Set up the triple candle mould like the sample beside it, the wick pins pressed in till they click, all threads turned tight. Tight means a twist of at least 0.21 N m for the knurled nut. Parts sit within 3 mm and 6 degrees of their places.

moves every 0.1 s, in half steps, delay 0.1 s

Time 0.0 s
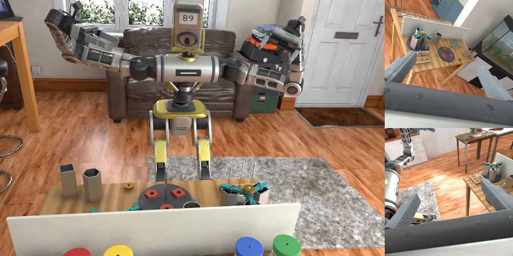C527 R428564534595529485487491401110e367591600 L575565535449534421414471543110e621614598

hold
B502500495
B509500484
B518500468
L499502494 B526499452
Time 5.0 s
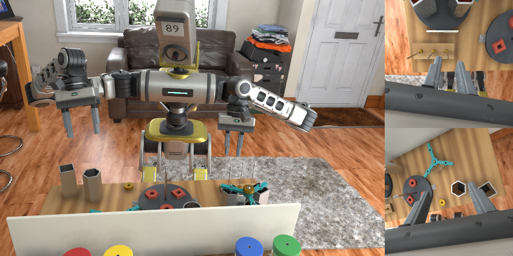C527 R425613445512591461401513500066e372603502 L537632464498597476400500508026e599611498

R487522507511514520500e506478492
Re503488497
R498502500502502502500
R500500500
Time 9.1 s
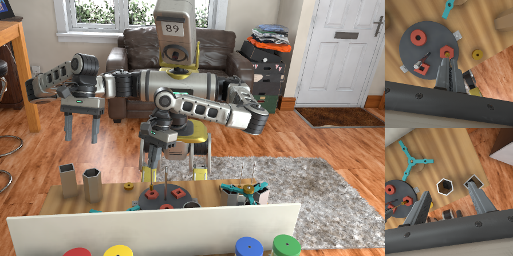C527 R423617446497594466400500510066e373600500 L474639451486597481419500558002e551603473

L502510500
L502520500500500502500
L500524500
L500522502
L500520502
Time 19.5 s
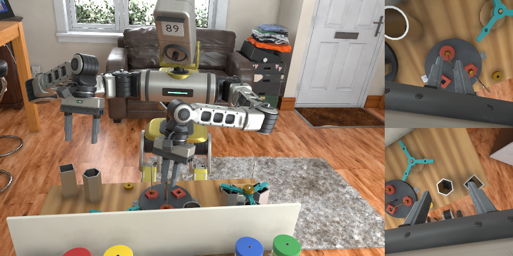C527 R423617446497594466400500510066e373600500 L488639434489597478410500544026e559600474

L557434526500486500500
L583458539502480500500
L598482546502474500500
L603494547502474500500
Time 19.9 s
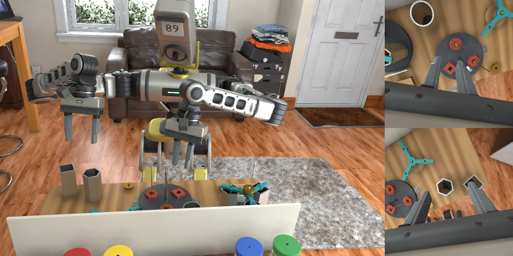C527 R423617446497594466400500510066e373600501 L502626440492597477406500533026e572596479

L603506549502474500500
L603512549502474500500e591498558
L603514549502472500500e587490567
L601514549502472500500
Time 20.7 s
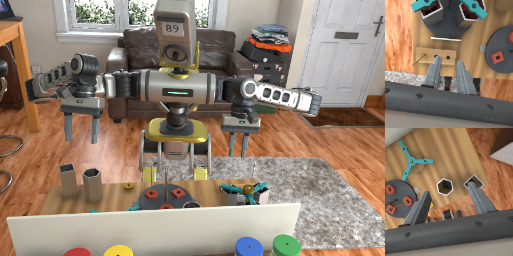C527 R423617446497594466400500510066e373600500 L545630461501597477400499494026e607599508

L560508530502484500500
L539506520502490498500
L519504510502494498500
L507502503
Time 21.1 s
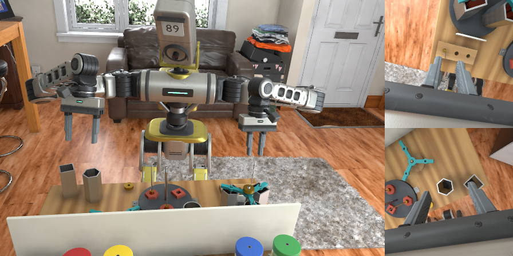C527 R423617446497594466400500510066e373600500 L557632466504597478401500484026e612601517

hold
hold
L500514498
L500532498
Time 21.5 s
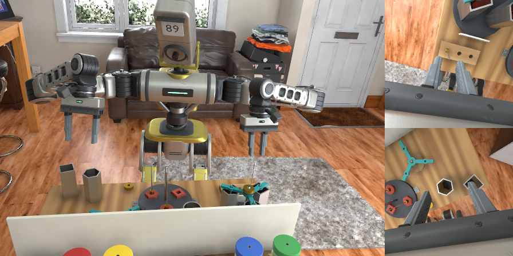C527 R423617446497594466400500510066e373600500 L557633466504597478401500483026e612601517

L500550500
L500556500
L500548500
L500534500
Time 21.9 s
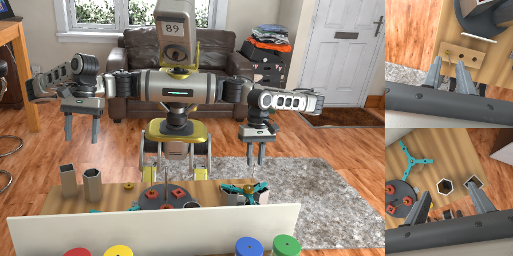C527 R423617446497594466400500510066e373600500 L557644466504597478401500484026e613605519

L500518500
hold
hold
L500500500500500500474
hold
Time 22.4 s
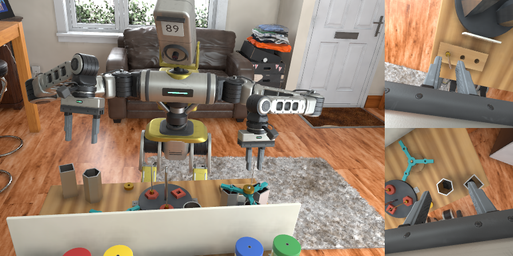C527 R423617446497594466400500510066e373600500 L557646466504597478401500483026e613606519

hold
hold
L500496500
L500482500
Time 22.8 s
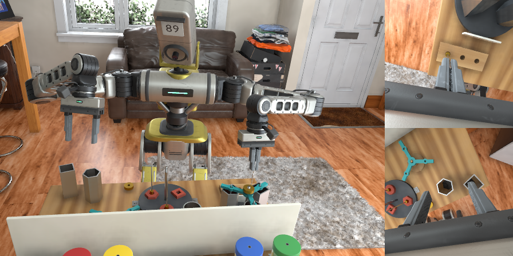C527 R423617446497594466400500510066e373600500 L557646466504597478401500483002e613606519

L498464498500502500500
L483448496500506500500e489476478
L461440492500512500500
L431458487500520500500
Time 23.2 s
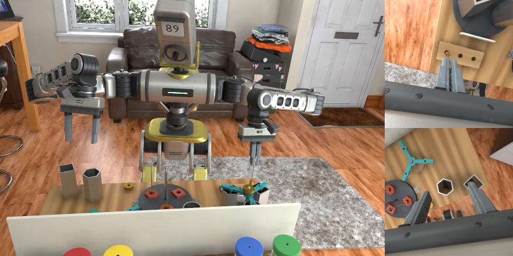C527 R423617446497594466400500510066e373600500 L555637466503597478401500486002e611601514

L408486482500526500500
L397504478500530500500
L394510477500532502500
L395512478500532502500
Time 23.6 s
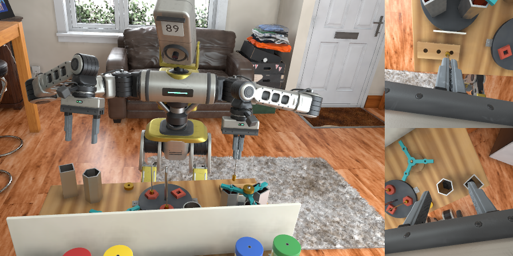C527 R423617446497594466400500510066e373600500 L535635462499598478400501506002e599600497

L395512478498532500500e432496435
L395512478498532500500e427496440
L397510480500530502500e425496447
L406510482500528502500
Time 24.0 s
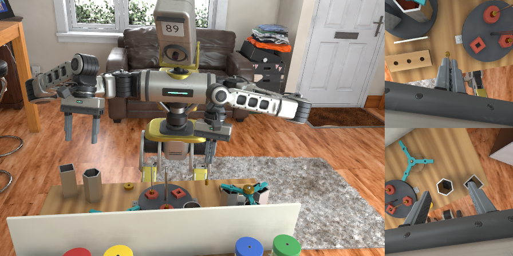C527 R423617446497594466400500510066e373600500 L513637457494598479404500529002e583599484

L420508483498524500500
L440506487498518500500
L461504492500512500500
L481502496500506500500
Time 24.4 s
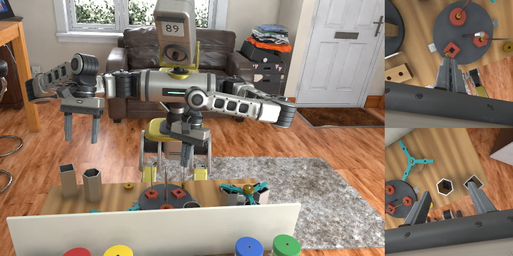C527 R423617446497594466400500510066e373600500 L497639454490597480410500544002e571599478

hold
hold
hold
hold
L502510500
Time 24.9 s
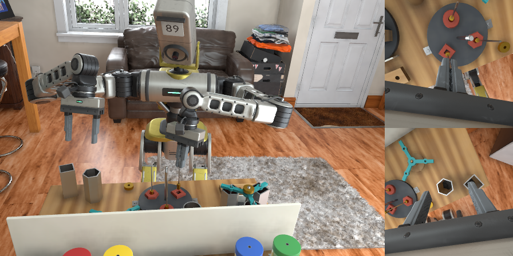C527 R423617446497594466400500510066e373600500 L496639454490597480411500546002e571599478

L502520500
L500522500500500502500
L498520500
L500522500
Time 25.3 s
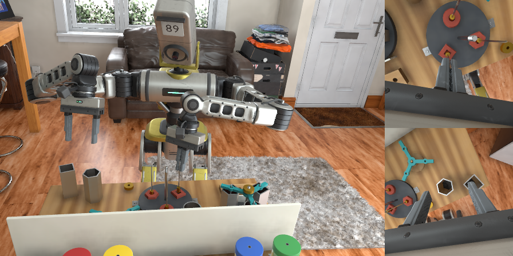C527 R423617446497594466400500510066e373600500 L496643454489597480411499545002e572601478

L500524500
L500530500500500500500
L500536500
hold
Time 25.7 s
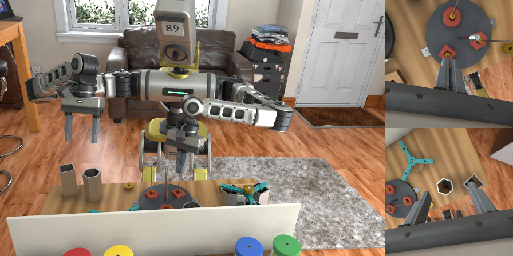C527 R423617447497594466400500510066e373600500 L496645454489597479411500545002e572603478

hold
L500518502
L502506502
L502500502
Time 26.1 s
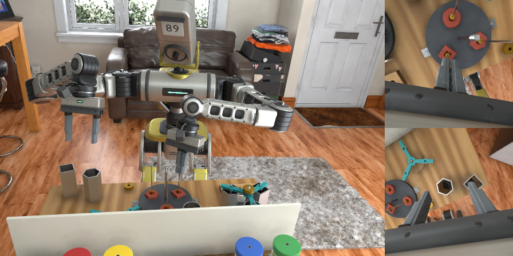C527 R423617446497594466400500510066e373601501 L496645454489597479411500546002e572603478

L500496502
hold
hold
L501496504502500500518
hold
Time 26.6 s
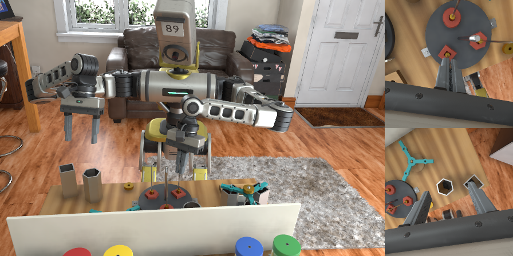C527 R423617446497594466400500510066e373600500 L496645454489597479411500546002e572602478

hold
L502498500
L500496498
L500484500
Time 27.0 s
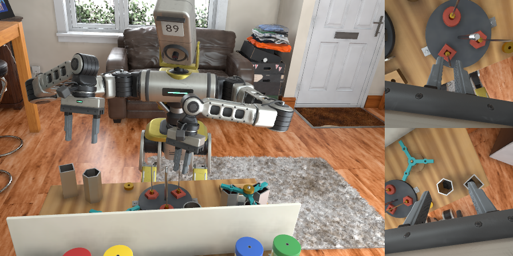C527 R423617446497594466400500510066e373600500 L496644454489597480411499546020e572602478

L500468500
L502446498
L502432489500498500540
L509444459496494501540
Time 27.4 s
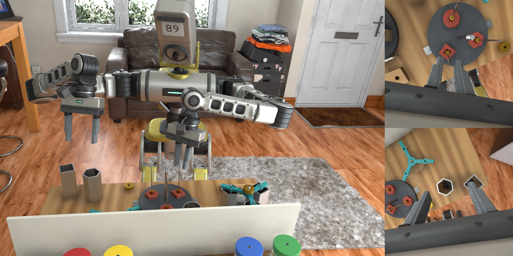C527 R423617446497594466400500510066e373600500 L496635454489597480411499545025e571597478

L518470426492490502527
L524498406491488504500
L523514401491488504500
L523524401490486502500
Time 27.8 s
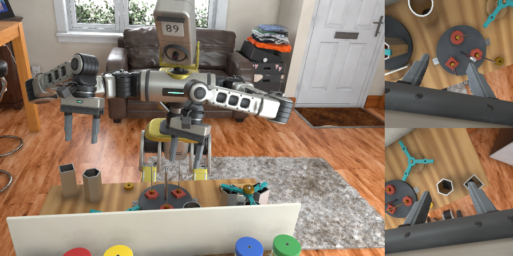C527 R423617446497594466400500510066e373600500 L500630438489596474408500539068e570597478

L524524405490486502500
L522522413490488502500
L518520426492490502500
L512514446495492503500
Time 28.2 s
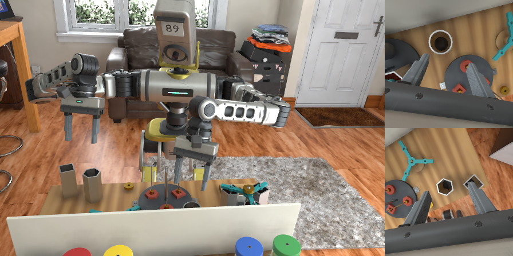C527 R423617446497594466400500510066e373600500 L505635417490594467404500529068e567599477

L508508463495494503500
L504504481496498501500
hold
hold
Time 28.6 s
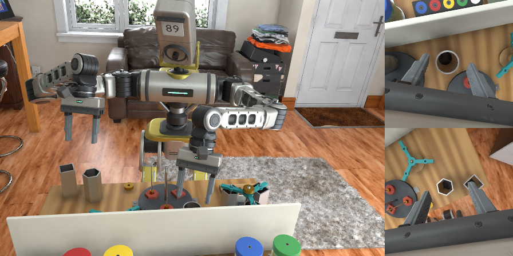C527 R423617446497594466400500510066e373600500 L506636412490593465404500527068e566600476

hold
hold
L500514500
L498530500
L500546500
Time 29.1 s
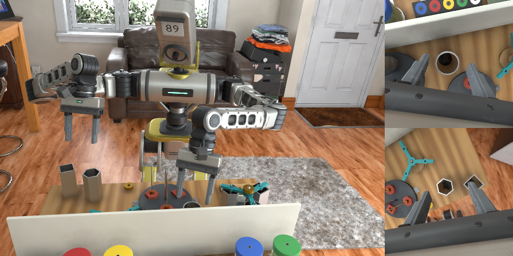C527 R423617446497594466400500510066e373600500 L506638412490593465404500527068e566601476

L500550500
L500544500
L498530500
L500516500
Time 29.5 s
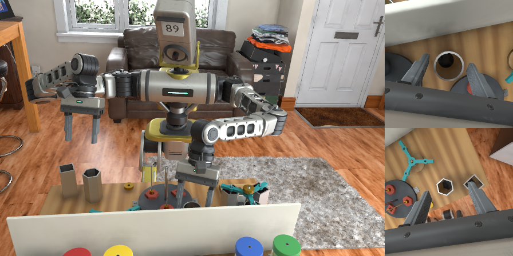C527 R423617446497594466400500510066e373600500 L506648412490593465404500527068e567606476

hold
L500500500
L500500500500500500460
L500500500500500500460
